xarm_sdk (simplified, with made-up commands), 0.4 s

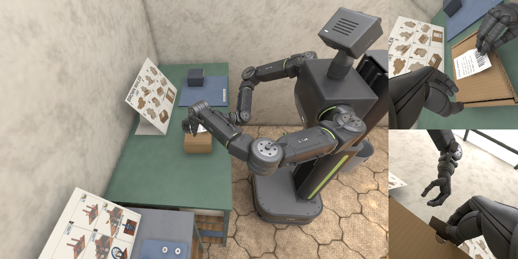R 550 -4 102, 90 27 -34, 33 10 94, 0, tips 13 34 104, 17 43 105, 4 43 105, -11 37 102, -24 40 92. L 616 93 144, 6 24 -97, -51 84 17, 20, tips 13 -23 105, 18 -55 106, 3 -56 105, -10 -56 102, -23 -58 92. Base. Camera 486 679 844, 14 -65 -75, -99 -9 -10
right.set_servo_cartesian([550.3, -4.4, 102.1, 110.1, -0.1, 106.7])
right.set_gripper_position(0)
right.move_thumb(12.9, 33.9, 103.9)
right.move_index(17.2, 42.8, 104.8)
right.move_middle(4.0, 43.2, 105.2)
right.move_ring(-10.7, 36.9, 101.9)
right.move_little(-23.5, 40.3, 91.9)
left.set_servo_cartesian([616.5, 92.6, 144.2, 169.9, 10.0, -150.6])
left.set_gripper_position(210)
left.move_thumb(12.6, -23.2, 104.8)
left.move_index(17.7, -55.5, 105.5)
left.move_middle(3.2, -55.9, 105.5)
left.move_ring(-10.3, -56.1, 102.2)
left.move_little(-23.0, -58.1, 92.2)
base.move(0.0, 0.0, 0.0)

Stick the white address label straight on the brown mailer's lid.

right.set_servo_cartesian([550.1, -4.1, 102.1, 110.1, -0.1, 106.6])
right.set_gripper_position(1)
right.move_thumb(15.1, 41.7, 101.2)
right.move_index(16.9, 36.2, 102.3)
right.move_middle(4.0, 40.1, 103.7)
right.move_ring(-10.6, 36.9, 101.7)
left.set_servo_cartesian([620.4, 65.4, 134.9, 169.8, 9.9, -150.6])
left.set_gripper_position(212)
left.move_thumb(12.8, -23.0, 104.0)
left.move_index(17.6, -55.9, 105.3)
left.move_middle(3.2, -55.9, 104.7)
left.move_ring(-10.4, -56.6, 102.2)
left.move_little(-23.1, -57.9, 92.2)
base.move(-0.1, 0.0, 0.0)
